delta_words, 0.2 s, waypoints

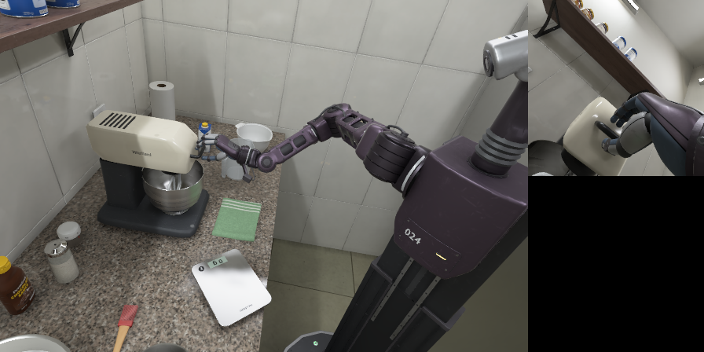R -122 560 819, -88 46 11, -46 -89 6, 27, tips 13 20 105, 18 59 105, 4 60 105, -10 60 102, -23 62 92. Camera 1714, 8 61 79, 99 -13 0

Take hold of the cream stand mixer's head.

R left 10 down 5 away 2 tipaway 0 close 7t500504500i500496500m500496500r500495500l500495500
